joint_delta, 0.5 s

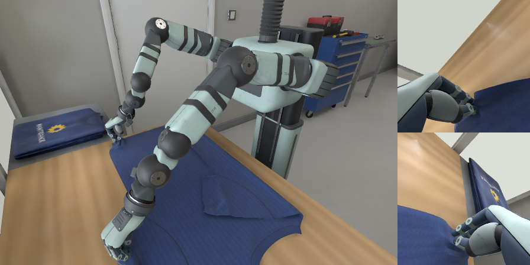R joints 115 16 36 91 56 12 20, 580 -238 34, 0 -1 -100, 78 -62 1, 0, tips 11 36 103, 20 43 106, 2 45 106, -11 48 103. L joints 109 -8 -16 62 -7 -11 22, 697 220 37, 0 1 -100, -98 -17 0, 0, tips 13 -31 105, 18 -42 105, 4 -39 106, -11 -38 102. Torso joints 684. Base. Camera 712 550 517, -47 -71 -52, -83 55 0

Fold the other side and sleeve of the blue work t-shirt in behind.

R496489492498504531513545t500474501i498525500m501523500r501521499 Lt504465480i497520489m501511493 B500500500
